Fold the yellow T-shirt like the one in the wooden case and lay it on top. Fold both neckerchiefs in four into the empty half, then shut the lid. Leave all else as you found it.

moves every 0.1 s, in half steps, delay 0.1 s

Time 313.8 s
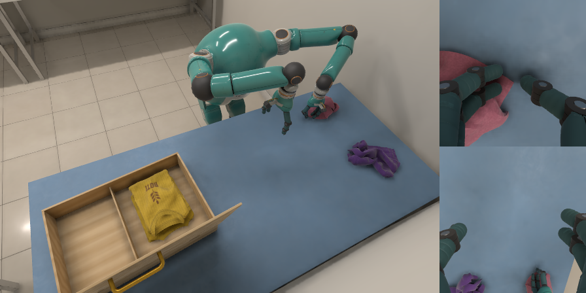C555 R567691420499600502453498588105t500439646i512561647m488561647e497654421 L639758488505600501403506475013t500514643i512484645m488484645e671674548

Lt500508503i500495502m500496502
Lm500490504
Lt500510504i500494503m500491504
L500504500t500507503m500494503
Lt500503503i500502501m500500502
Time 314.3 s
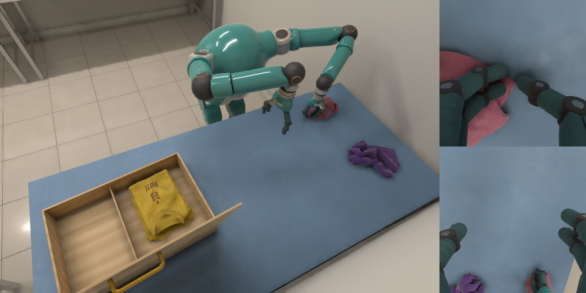C555 R567691420499600502453498588105t500439646i512561647m488561647e497654421 L639758488506600501403506475012t500514644i512484647m488484646e671674548

Lt500499501i500503499m500502500
L500508500t500491497i500509497m500509497
Lt500486494i500513495m500513495
Lt500502502i500501501m500501501
Lt500504503i500498502m500497502
Lt500501501i500500501m500499501
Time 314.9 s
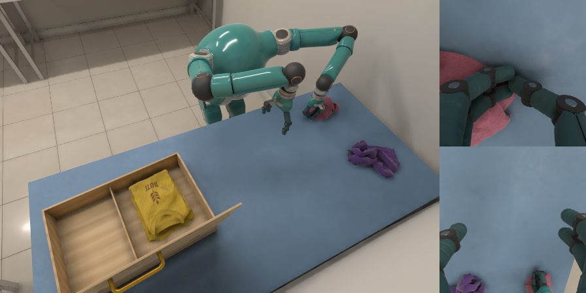C555 R568691420499600502453498588105t500439646i512561647m488561647e497654421 L639758488506600501403506475000t500506642i512493644m488493644e671674548

Lt500492497i500507497m500506498
Lt500488494i500510495m500510496
L499506502t500481489i500516492m500515493
Lt500481488i500516492m500515493
Lt500483489
